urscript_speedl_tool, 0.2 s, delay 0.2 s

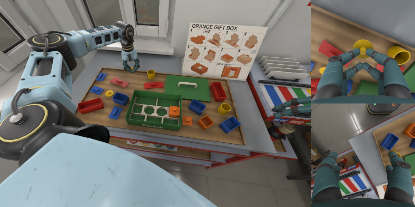R 481 346 168, 0 100 0, -84 0 54, 112, tips 19 -66 131, 19 66 131, -19 66 131, -19 -66 131. L -143 473 577, 0 100 0, 98 0 21, 9, tips 18 12 130, 19 -13 131, -19 -6 128, -19 5 128. Base. Head 33 56. Camera 555, 0 83 56, 100 0 0

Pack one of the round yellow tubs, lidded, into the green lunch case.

speedl(in_tool([-0.001, -0.002, 0.001, 0.00, 0.00, 0.00]), a=5) # right
rq_move(0) # right
set_thumb([0.000, 0.000, 0.000]) # right
set_index([0.000, 0.000, 0.000]) # right
set_middle([0.000, 0.000, 0.000]) # right
set_ring([0.000, 0.000, 0.000]) # right
speedl(in_tool([-0.113, 0.131, -0.004, 0.01, -0.02, 0.00]), a=5) # left
rq_move(255) # left
set_thumb([0.000, 0.000, 0.000]) # left
set_index([0.000, 0.000, 0.000]) # left
set_middle([0.000, 0.000, 0.000]) # left
set_ring([0.000, 0.000, 0.000]) # left
set_base([0.000, 0.000, 0.00])
set_head([0.00, 0.00])
